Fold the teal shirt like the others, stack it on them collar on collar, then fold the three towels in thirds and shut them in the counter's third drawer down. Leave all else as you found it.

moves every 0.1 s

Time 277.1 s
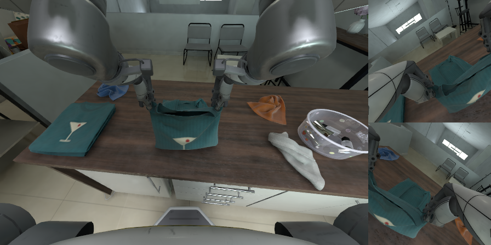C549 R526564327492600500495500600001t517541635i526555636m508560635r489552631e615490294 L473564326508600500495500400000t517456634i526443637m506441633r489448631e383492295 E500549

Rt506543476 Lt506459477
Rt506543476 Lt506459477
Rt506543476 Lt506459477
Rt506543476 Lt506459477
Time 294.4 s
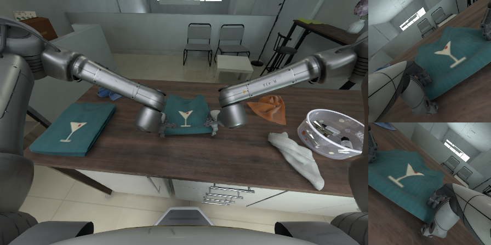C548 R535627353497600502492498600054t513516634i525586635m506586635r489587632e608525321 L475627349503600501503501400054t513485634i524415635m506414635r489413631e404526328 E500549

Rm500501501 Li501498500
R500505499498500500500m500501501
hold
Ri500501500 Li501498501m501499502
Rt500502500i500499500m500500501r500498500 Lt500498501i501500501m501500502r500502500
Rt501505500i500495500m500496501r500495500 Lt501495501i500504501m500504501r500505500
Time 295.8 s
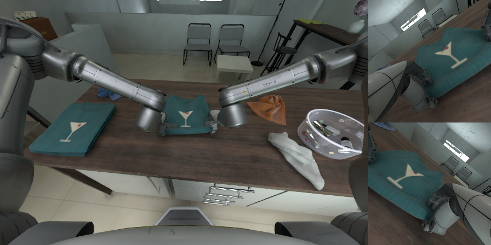C549 R535627353497600502492498600039t514525634i525581635m506580635r489571632e608525320 L475627349503600502503502400039t515474634i525419636m506418634r489425632e404526328 E500549

Ri500495500m500500501r500494500 Lt501496500r500506500
Rt501504500i500495500r500494500 Lt501496500i500501500r500506500
Rt501504500i500499500m500501500r500494500 Lt501496500m500499501r500506500
Rr500494500 Lt501496500i500501500r500506500
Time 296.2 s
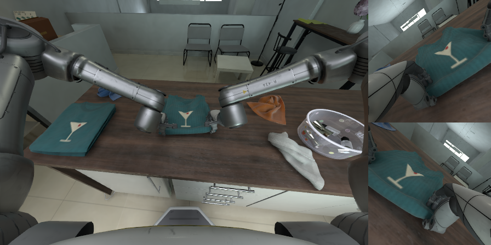C549 R535627353497600502492498600035t515529634i525580636m506580635r489564632e608525320 L475627349503600502503502400036t515470634i525418636m506417634r489431632e404526328 E500549

Rt501504500r500494499 Lr500506499
Rt501504500i500499500m500501501r500494499 Lt501496500i500501500r500507499
Ri500499500r500494499 Lr500506499
Rt501504500r500494500 Lt501496500r500505500
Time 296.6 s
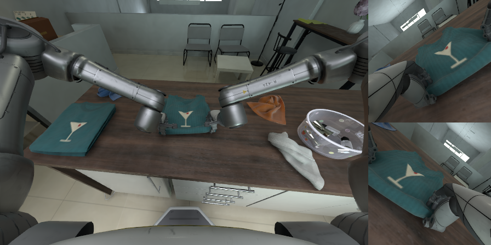C549 R535627353497600502492498600032t516533634i525581635m506580635r489557631e608525320 L475627349503600502503502400033t516466635i524418635m506417635r489439631e404526328 E500549

Rt501504500i500499500r500494500 Lt501496500i501500500r500505500
Rr500495500 Lt501495500r500505500
Rt501504500 Lt501495500m500499501r500506500
Rt501504500 Lt501495500r500506500
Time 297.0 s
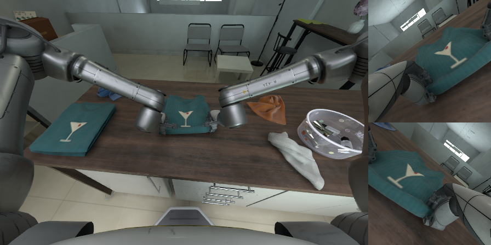C549 R535627353497600502492498600029t516536634i525581635m506581635r489552632e608525321 L475627349503600502503502400030t516463635i525417635m506416635r489445632e404526328 E500549

Rt501504500i500499500 Lt501494499
Rt501505500 Lt501493499
hold
Rt501505500i500499500 Lt501495500
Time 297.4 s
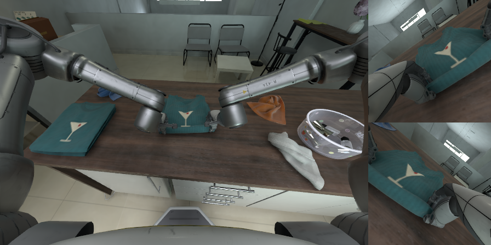C549 R535627353497600502492498600025t517540635i525582635m506581635r489552632e608525321 L475627349503600502503502400025t517458635i525417635m506416635r489448632e404526328 E500549

Rt501506499i500499500 Lt501496500
Ri499500500 Lt501495500
Rt501506499 Lt501494499
Li500501500r500493501
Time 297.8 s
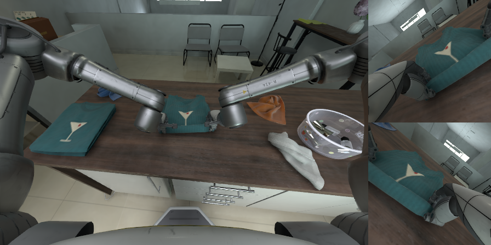C548 R535627353497600502492498600022t517544635i524582635m506581635r489551632e608525321 L475627349503600502503502400022t518454635i525417635m506416635r489448632e404526328 E500549

Rt501504500 Lt502483493i499509499m500505500r500474500
Rt501504500 Lt504470485i499518497m500509499
Rt501505500 Lt505463477i498524494m500512497r500483499
Rt502515494i500492499m500496499r500524500 Lt503472482m500511498
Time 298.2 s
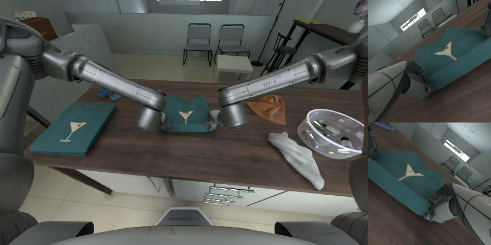C549 R535627353497600502491498600019t518546635i524582635m506581635r489552632e608525320 L475627349503600502502502400003t521439629i525420635m507421634r489423632e404526328 E500549

Rt504530485i499483497m500491498 Lt502476484i498522494
Rt505539476i498475494m500487497 Lt502476484
Rt504531480 Lt502476485
Rt503528482 Lt502476485
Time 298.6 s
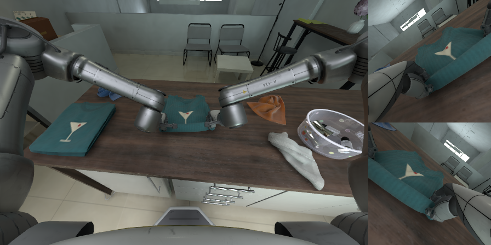C549 R535627353497600502492498600005t520558631i524579635m507578634r489575632e608525320 L475627349503600502502502400002t521439629i524420635m507421634r489423631e404526328 E500549

Rt503528482 Lt502476484r500501500
Rt503528482 Lt502476484m500509498
Rt503528482 Lt502476484
Rt503528482 Lt502476484
Rt503528482 Lt502476484
Rt503528482 Lt502476484
R501504498t503528482 Lt502476484
R501499498t503528482 L499500499t502476484
R501493499t503528482e499491498 L498493500t502476484
R500487499t503528482e499487497 L498488501t502475484
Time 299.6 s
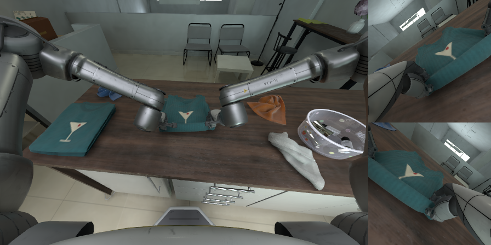C549 R535626352497600501491499600004t520558631i524578635m507578634r489575632e608523319 L475626349503600501502501400002t521439629i524420635m507422634r489423631e403524327 E500549

R500483500t503528482e501486495 L499483501t502475484i499523495
R500478501t503528482m500490497e501485494 L499478501t502475484
R500474503t503529482e503483492 L500474503t502475484i498523494
R500471505t503529482e503481491 L500472505t503474483m499509497r500501500
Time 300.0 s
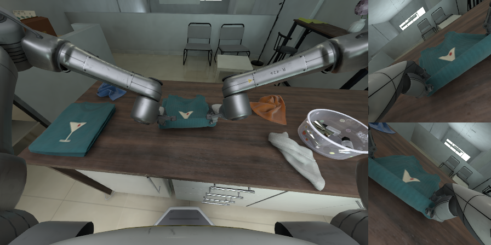C549 R535617353497600500491500600003t520558631i524577635m507578634r489575632e609516316 L474617350503600500502500400001t521439630i525421635m507422634r489423631e402518324 E500549

R500472505t503529482r500499500e502483491 L500473505t503474483i498523493
R500472505t503528481m499489497e504483490 L500472505t503474483
R500473504t503528481e503485490 L500473505t503474483
R500481502t503528481 L500481503t503474483
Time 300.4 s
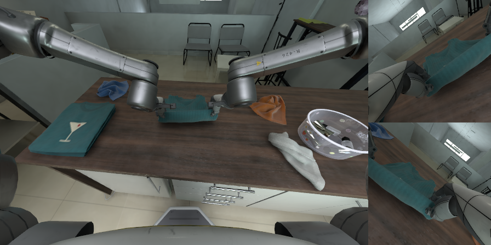C549 R535607355497600500492500600003t520558631i524578635m507578634r489575632e611509311 L474607352503600500502500400001t521439630i524421635m506423634r489424631e399510319 E500549

Rt503528482 Lt503474483
R500499500t503528482 Lt503474483
Rt503528482 Lt503474483
Rt503528482 Lt503474483
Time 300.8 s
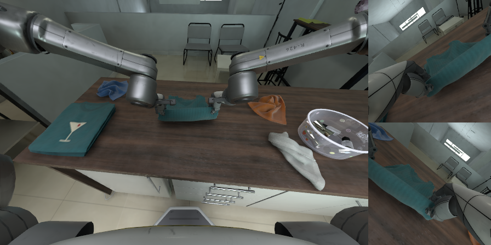C549 R535604356497600500492500600003t520558631i524578635m506577634r489574632e611508311 L475604353503600500502500400001t521439630i524421635m506422634r489424631e399509319 E500549

Rt503528482 Lt503474483
Rt503529482 Lt503474483
R500500499t503529482 Lt503474483
Rt503529481 Lt503474483
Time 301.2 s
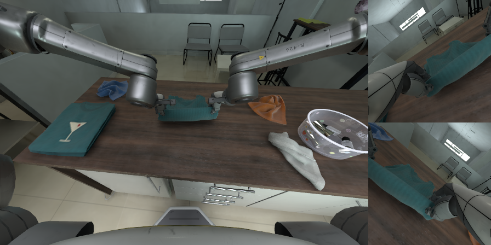C549 R535604356497600500491500600003t520558631i524578635m506578635r489574632e611508311 L475604353503600500502500400001t521439630i525420635m506422634r489424631e399509319 E500549

R500500499t503529481i499478494 Lt503474483
Rt503529481 Lt503474483
Rt503529481 Lt503474483
Rt503529481 Lt503474483
Rt503529481 Lt503474483
Rt503529481 Lt503474483
Rt503529481 Lt503474483
R500495501t503529481 L499494501t503474483
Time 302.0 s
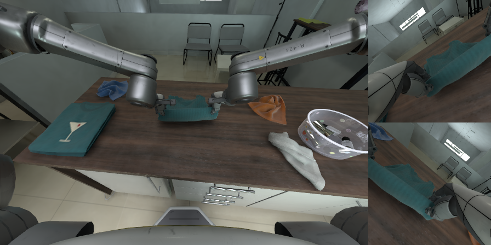C549 R535604356497600500492500600003t520558631i525578635m506578635r489574632e611508311 L475604353503600500502500400001t521439630i525420635m506422634r489424631e399509319 E500549

R500483506t503529481 L499482507t503474483
R499472510t503529481 L499472511t503474483
R499468511500501500500t503529481 L500469512t503474483
R500468512t503529481 L500468513500501500500t503474483
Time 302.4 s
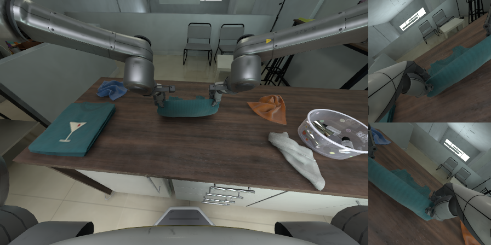C549 R535593361497600500492500600003t520558631i525578635m506578635r489574632e612504308 L474593358503600500502500400001t521439630i525420635m506422634r489424631e397505316 E500549

R500469513t503529481 L499468514t503474483e497488491
R500469513t503529481 L499469514t503474483e498488492
R500468512t503529481 L500469514t503474483e498491494
R500469512500501501500t503529481 L500469514501501499500t503474483e498493494
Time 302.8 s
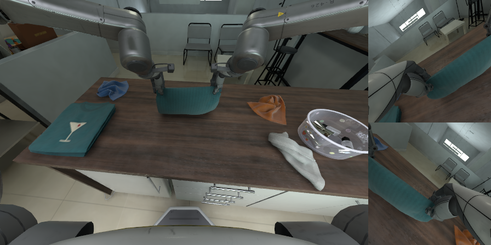C549 R536580367497600500493500600003t520558631i525578635m506578635r489574632e612500305 L474580365503600500501500400001t521439630i525420635m506422634r489424631e396500312 E500549

R499469512t503529481 L499469513t503474483
R499468513501501500500t503529481 L499468514t503474483
R500466515t503529481e495491498 L500466516501500500500t503474483
R500465516502500500500t503529481e494492499 L500466517t503474483
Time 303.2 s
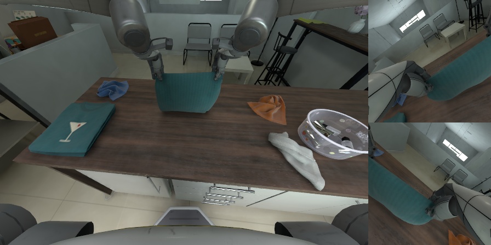C549 R535568372497600500494500600003t520558631i525578635m506578635r489574632e612496303 L474568370503600500501500400001t521439630i525420635m506422634r489424631e395496309 E500549

R500465517502501500500t503529481e494493500 L500465518502501500500t503474483
R500465517502501500500t503529481e493494501 L500465518t503474483
R500465517t503529481 L499465518502501500500t503474483
R500466516502500500500t503529481 L499465518t503474483
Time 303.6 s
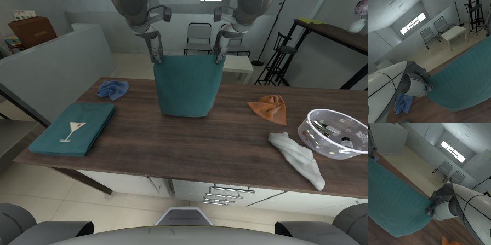C549 R535552381497600502494498600003t520558631i525578635m506578635r489574632e609493302 L474552380503600502499502400001t521438630i525420635m506422634r489424631e397494308 E500549

R500465516502501500500t503529481 L500465518502500500500t503474483i498524493
R500465516t503529481 L501466517502500500500t503474483
R500465517502501500500t503529481 L500465517502500500500t503474483
R500471514t503529481 L500470515502501500500t503474483
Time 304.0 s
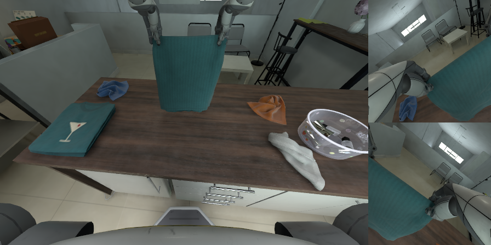C549 R536538389497600504496495600003t520558631i525578635m506578635r489574632e605491303 L474538388503600504499504400001t521438630i524420635m506422634r489424631e400491309 E500549

R500483507t503529481 L499484508t503474483
Rt503529481 L500495501t503474483
Rt503529481 Lt503474483
Rt503529481 Lt503474483
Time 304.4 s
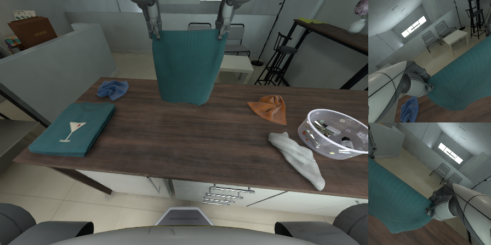C549 R536535390497600505496495600003t520558631i525578635m506578635r489574632e604490304 L474535389503600505498505400001t521438630i524420635m506422634r489424631e402491309 E500549

R500499498t503529481 Lt503474483
Rt503529481 L499499498t503474483
Rt503529481 Lt503474483
Rt503529481 Lt503474483
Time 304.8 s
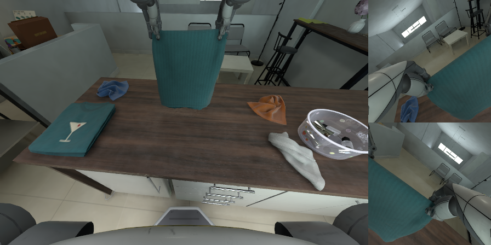C549 R536535390497600505496495600003t520558631i525578635m506578635r489574632e604490304 L474535389503600505498505400001t521438630i524420635m506422634r489424631e401491309 E500549

Rt503529481 Lt503474483
Rt503529481 Lt503474483r500501500
Rt503529481 Lt503474483
Rt503529481 Lt503474483
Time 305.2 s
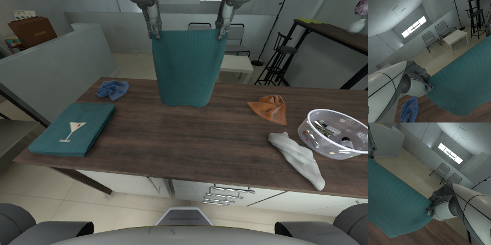C549 R536535390497600505496495600003t520558631i525578635m506578635r489574632e604490304 L474535389503600505498505400001t521438630i524420635m506422634r489425631e401491309 E500549

Rt503529481 Lt503474483
Rt503529481 Lt503474483
Rt503529481 Lt503474483
Rt503529481 Lt503474483
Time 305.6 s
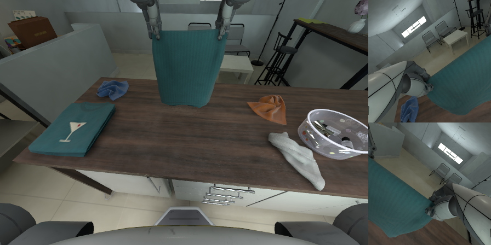C549 R536535390497600505496495600003t520558631i525578635m506578635r489574632e604490304 L474535389503600505498505400001t521438630i524420635m506422634r489425631e401491309 E500549

Rt503529481 Lt503474483
Rt503529481 Lt503474483
Rt503529481 Lt503474483
Rt503529481 Lt503474483
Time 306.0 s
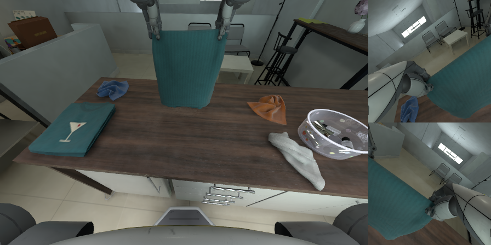C549 R536535390497600505496495600003t520558631i525578635m506578635r489574632e604490304 L474535389503600505498505400001t521438630i524420635m506422634r489425631e401491309 E500549

Rt503529481 Lt503474483
Rt503529481 Lt503474483
Rt503529481 Lt503474483
Rt503529481 Lt503474483
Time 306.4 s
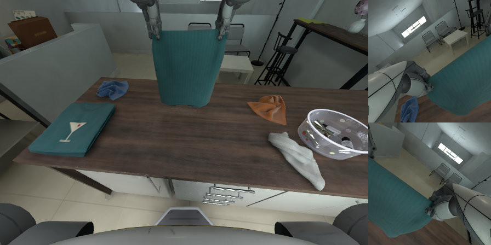C549 R536535390497600505496495600003t520558631i525578635m506578635r489574632e604490304 L474535389503600505498505400001t521438630i524420635m506422634r489425631e401491309 E500549

Rt503529481 Lt503474483
Rt503529481 Lt503474483
Rt503529481 Lt503474483
Rt503529481 Lt503474483
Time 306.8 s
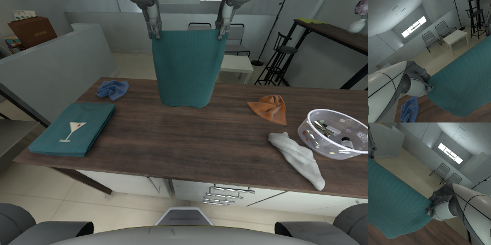C549 R536535390497600505496495600003t520558631i525578635m506578635r489574632e604490304 L474535389503600505498505400001t521438630i524420635m506422634r489425631e401491309 E500549

Rt503529481 Lt503474483
Rt503529481 Lt503474483
R500498499t503529481 L500498499t503474483
R499496503501500500500t503529481 L500496503501499500500t503474483
R499493507502499500500t503529481 L499493506t503474483
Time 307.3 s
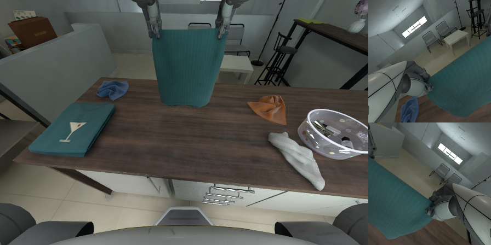C549 R535535391497600506496494600003t520558631i525578635m506578635r489574632e604490304 L474534390503600506499506400001t521438630i524420635m506422634r489425631e402491309 E500549

R499492509t503529481 L498492508502499500500t503474483
R498491510502500501500t503529481 L498492508t503474483
R498491510502500501500t503529481e492499505 L499491508502500500500t503474483
R498491509502499500500t503529481 L499491507502499500500t503474483
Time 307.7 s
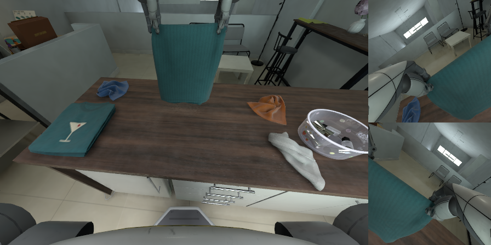C549 R535532396496600508495492600003t520558631i525578635m506578635r489574632e602490305 L474531394503600508499508400001t521438630i524420635m506422634r489425631e403491310 E500549

R499491509502499500500t503529481 L499491507503499500500t503474483
R499492508502500500500t503529481 L499492507t503474483
R499495505502500500500t503529481 L499495504t503474483
Rt503529481 L499498501t503474483
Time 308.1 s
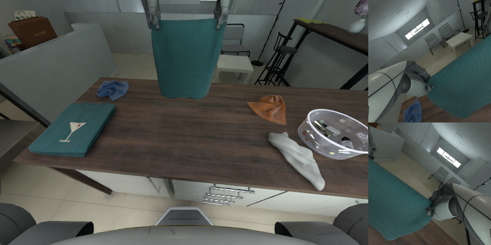C549 R534529399496599510494490599003t520558631i525578635m506578635r489574632e599490307 L473529397503599510500510400001t521438630i524420635m506422634r489425631e405491310 E500549

Rt503529481 Lt503474483
Rt503529481 Lt503474483
Rt503529481 Lt503474483
Rt503529481 Lt503474483
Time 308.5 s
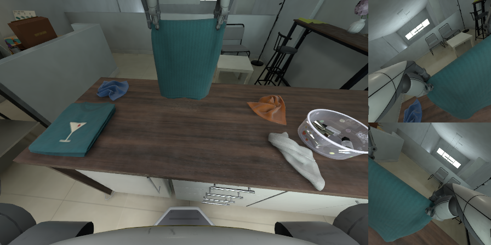C549 R534529399496599510494489599003t520558631i525578635m506578635r489574632e600490307 L473529397503599510500510400001t521438630i524420635m506422634r489425631e405491311 E500549

Rt503529481 Lt503474483
Rt503529481 Lt503474483 B500501500
Rt503529481 Lt503474483 B500505500
Rt503529481 Lt503474483 B500512500
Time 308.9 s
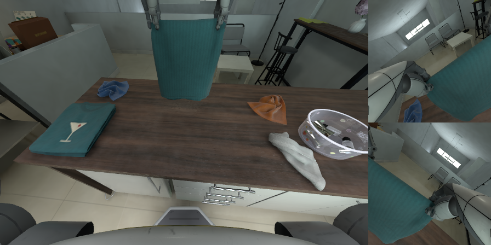C549 R534529399496599510494489599003t520558631i525578635m506578635r489574632e599490307 L473529397503599510500510400001t521438630i524420635m506422634r489425631e404491310 E500549

Rt503529481 Lt503474483 B500520499
Rt503529481 Lt503474483 B500527499
Rt503529481 Lt503474483 B500534499
Rt503529481 Lt503474483 B500541499
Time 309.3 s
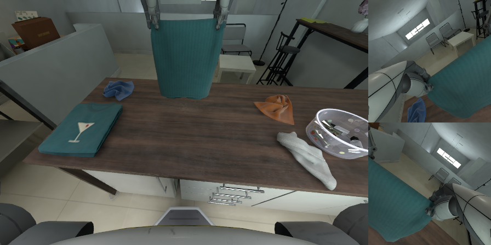C549 R534529399496599510494489599003t520558631i525578635m506578635r489574632e601490307 L473529397503599510500510400001t521438630i524420635m506422634r489425631e406491310 E500549

Rt503529481 Lt503474483 B500548498
Rt503529481 Lt503474483 B500553498
Rt503529481 Lt503474483 B500558498
Rt503529481 Lt503474483 B501562498
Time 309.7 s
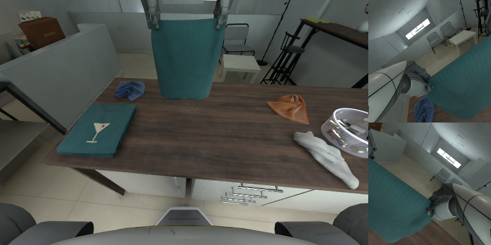C549 R534529399496599510494489599003t520558631i525578635m506578635r489574632e602490307 L473529397503599510500510400001t521438630i524420635m506422634r489425631e407491310 E500549

Rt503529481 Lt503474483 B501566498
Rt503529481 Lt503474483 B500570498
Rt503529481 Lt503474483 B500572498
Rt503529481 Lt503474483 B500573498
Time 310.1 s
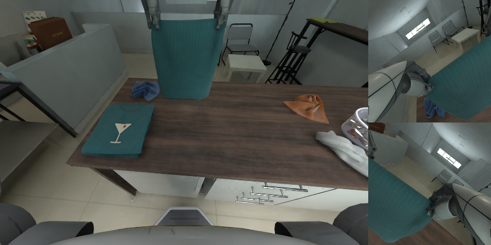C549 R534529399496599510494489599003t520558631i525578635m506578635r489574632e603490307 L473529397503599510500510400001t521438630i524420635m506422634r489425631e409491310 E500549

Rt503529481 Lt503474483 B500573498
Rt503529481 Lt503474483 B500574498
Rt503529481 Lt503474483 B500572498
Rt503529481 Lt503474483 B500570498
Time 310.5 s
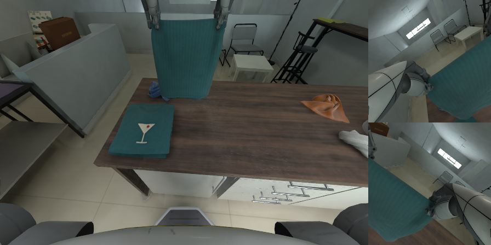C549 R534529399496599510494489599003t520558631i525578635m506578635r489574632e604490307 L473529397503599510500510400001t521438630i524420635m506422634r489425631e409491310 E500549

Rt503529481 Lt503474483 B501568498
Rt503529481 Lt503474483 B501565498
Rt503529481 Lt503474483 B500561498
Rt503529481 Lt503474483 B500555498
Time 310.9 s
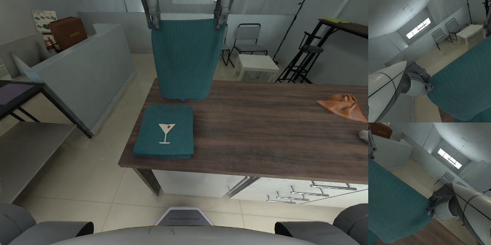C549 R534529399497599510494490599003t520558631i525578635m506578635r489574632e603490306 L473529397503599510500510400001t521438630i524420635m506422634r489425631e408491310 E500549

Rt503529481 Lt503474483 B500550498
Rt503529481 Lt503474483 B500544499
Rt503529481 Lt503474483 B500538499
Rt503529481 Lt503474483 B500531499
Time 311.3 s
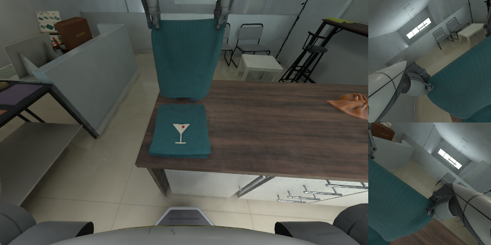C549 R535529399497599510494489599003t520558631i525578635m506578635r489574632e602490307 L473529397503599510500510400001t521438630i524420635m506422634r489425631e407491310 E500549

Rt503529481 Lt503474483 B500523499
Rt503529481 Lt503474483 B500516500
Rt503529481 Lt503474483 B500508500
Rt503529481 Lt503474483
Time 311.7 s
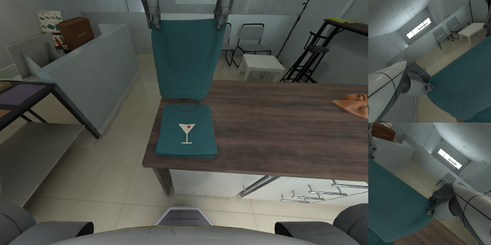C549 R535529399497599510494489599003t520558631i525578635m506578635r489574632e601490307 L474529397503599510500510400001t521438630i524420635m506422634r489425631e406491311 E500549

Rt503529481 Lt503474483
Rt503529481 Lt503474483
Rt503529481 Lt503474483
Rt503529481 Lt503474483
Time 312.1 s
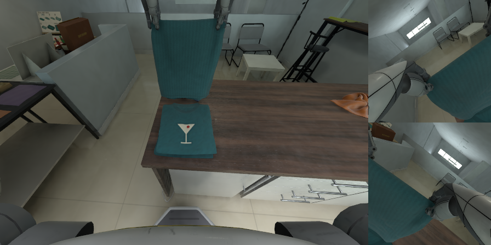C549 R534529399496599510494489599003t520558631i525578635m506578635r489574632e599490307 L473529397503599510500510400001t521438630i524420635m506422634r489425631e405491310 E500549

Rt503529481 Lt503474483
Rt503529481 Lt503474483
Rt503529481 Lt503474483
Rt503529481 Lt503474483
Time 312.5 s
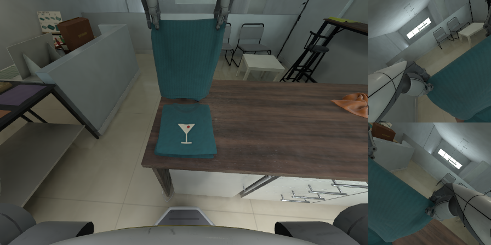C549 R534529399496599510494489599003t520558631i525578635m506578635r489574632e600490307 L473529397503599510500510400001t521438630i524420635m506422634r489425631e405491310 E500549

Rt503529481 Lt503474483
Rt503529481 Lt503474483
Rt503529481 Lt503474483
Rt503529481 Lt503474483
Rt503529481 Lt503474483
Rt503529481 Lt503474483
Rt503529481 Lt503474483
R500499499t503529481 L500499499t503474483
R500501502502500500500t503529481 L500501502502500500500t503474483
R499502505504500500500t503529481 L500503506504500500500t503474483
R499503507505500500500t503529481 L499504508505501500500t503474483
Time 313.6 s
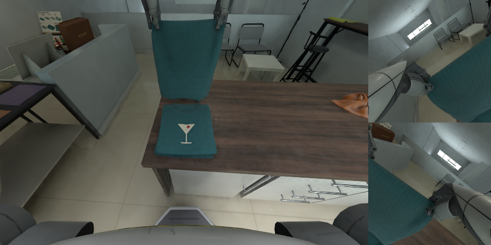C549 R534530400496599512494488599003t520558631i525578635m506578635r489574632e600490307 L473530398503599512500512401001t521438630i524420635m506422634r489425631e405491311 E500549

R500504507505501501500t503529481 L500503508506501500500t503474483
R500504507505501501500t503529481 L500503507506500500500t503474483
R500503507505500500500t503529481 L500503507505500500500t503474483
R500503507506500500500t503529481 L500504507505500500500t503474483
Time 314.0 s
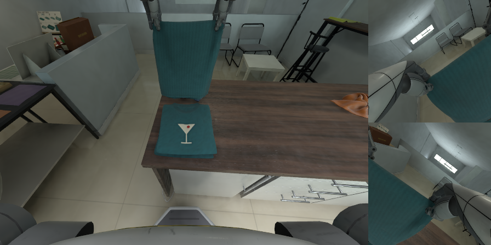C549 R534532405496598520495480598003t520558631i525578635m506578635r489574632e600491307 L473532403503598520499520402001t521438630i524420635m506422634r489425631e404492311 E500549

R499503506505501501500t503529481 L499504507505500499500t503474483
R499502503t503529481 L499502504504501499500t503474483
R499499500501500500500t503529481 L499499501502500500500t503474483
R500498498t503529481 Lt503474483
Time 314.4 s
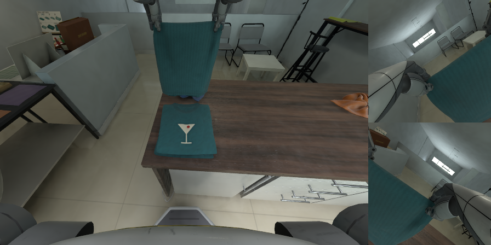C549 R534533407495597524495476597003t520559631i525578635m506578635r489574632e600492308 L473533406504597525499525403000t521438630i524420635m506422634r489425631e404493312 E500549

Rt503529481 Lt503474483
Rt503529481 Lt503474483
R500499499t503529481 L500499498t503474483
Rt503529481 Lt503474483
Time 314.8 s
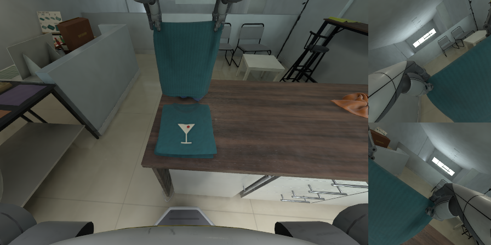C549 R534533407496597524495476597003t520559631i525578635m506578635r489574632e600492308 L473533406503597525499525403000t521438630i524420635m506422634r489425631e404493312 E500549

R500499500t503529481 Lt503475483
Rt503529481 Lt503475483
Rt503529481 Lt503474483
Rt503529481 Lt503475483
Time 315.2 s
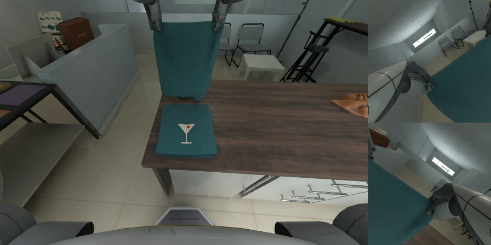C549 R534533407496597524495476597003t520559631i525578635m506578635r489574632e600492308 L473533406503597525499525403000t521438630i524420635m506422634r489425631e404493312 E500549

Rt503529481 Lt503475483
Rt503529481 Lt503475483
Rt503529481 L500499499t503475483
R500498500t503529481 L500499501t503475483 B499500500
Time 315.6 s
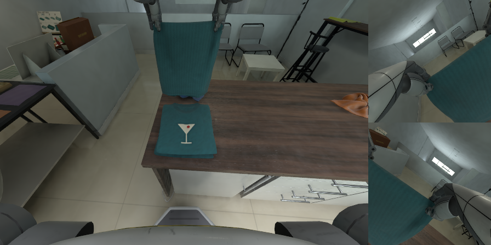C549 R534533407496597524495476597003t520559631i525578635m506578635r489574632e600492308 L473533406503597525499525403000t521438630i524420635m506422634r489425631e404493312 E500549

R500498502t503529481 L500499502t503475483 B497500500
R500499504t503529481 L500499504t503475483 B494500500
R499499505t503529481 L500498505t503475483 B492500500
R500498506501500500500t503529481 L500498506t503475483 B491500500
